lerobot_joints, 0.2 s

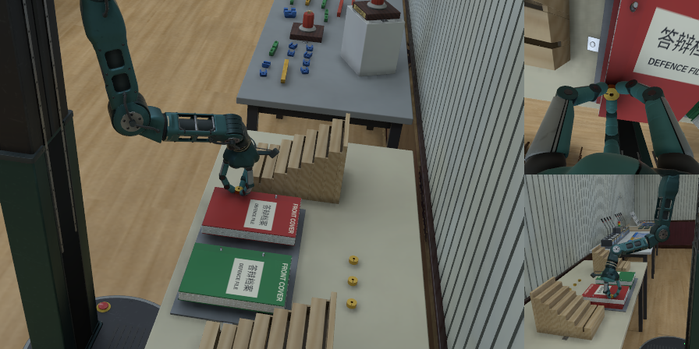R joints -28 2 79 34 -55 121, 364 205 816, 0 0 -100, -29 -96 0, 17, tips 0 -16 151, 14 8 152, -16 9 152. Torso joints 832. Base. Camera 603 -1264 1900, -10 82 -57, 99 16 6
{"j1.pos": -27.7, "j2.pos": 1.7, "j3.pos": 78.6, "j4.pos": 33.9, "j5.pos": -55.1, "j6.pos": 120.7, "grip.pos": 11, "thumb_x.pos": 0.0, "thumb_y.pos": -15.5, "thumb_z.pos": 150.8, "index_x.pos": 13.7, "index_y.pos": 7.9, "index_z.pos": 151.6, "middle_x.pos": -16.4, "middle_y.pos": 9.4, "middle_z.pos": 151.9, "t1.pos": 832.0, "forward.pos": 0.0, "left.pos": 0.0, "turn_left.pos": 0.0}

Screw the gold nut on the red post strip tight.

{"j1.pos": -28.1, "j2.pos": 1.2, "j3.pos": 79.3, "j4.pos": 33.2, "j5.pos": -54.5, "j6.pos": 122.6, "grip.pos": 1, "thumb_x.pos": 0.0, "thumb_y.pos": -5.5, "thumb_z.pos": 145.3, "index_x.pos": -1.3, "index_y.pos": 0.4, "index_z.pos": 142.7, "middle_x.pos": -0.8, "middle_y.pos": 0.4, "middle_z.pos": 142.4, "t1.pos": 832.1, "forward.pos": 0.0, "left.pos": 0.0, "turn_left.pos": 0.0}
